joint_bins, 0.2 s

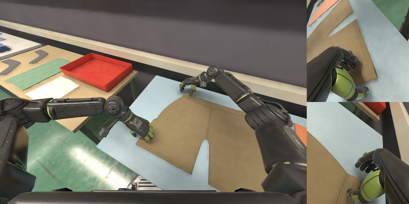R joints 66 36 -59 59 89 -63 -42, 626 -231 878, 1 0 -100, 59 80 1, 54, tips 15 12 124, 21 81 126, 4 81 125, -12 82 122, -27 84 109. L joints 78 45 -97 121 99 -52 -43, 305 61 871, 0 0 -100, 35 94 0, 54, tips 15 -12 124, 21 -81 126, 4 -81 125, -12 -82 122, -28 -84 109. Torso joints 409. Base. Head 0 49. Camera 102 0 1375, 66 0 -75, 0 -100 0

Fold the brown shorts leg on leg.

127 128 128 127 128 129 127 144 128 128 128 128 128 128 128 128 128 128 128 128 128 128 128 127 128 128 127 127 129 127 144 128 128 128 128 128 128 128 128 128 128 128 128 128 128 128 128 128 128 128 128 128
